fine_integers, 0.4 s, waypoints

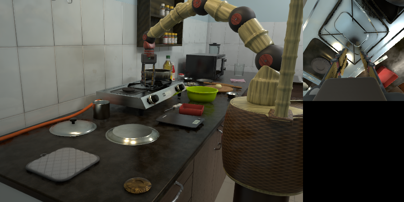R 741 -232 150, 0 1 -100, -72 -69 0, 47. Base. Camera 7 1172 425, 44 -87 -25, -89 -46 2
74141,-23244,14989,-28861,12295,71,4683,0,0,0

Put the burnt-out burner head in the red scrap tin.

80579,-9253,16860,-28953,12197,92,9596,7,-4,-1
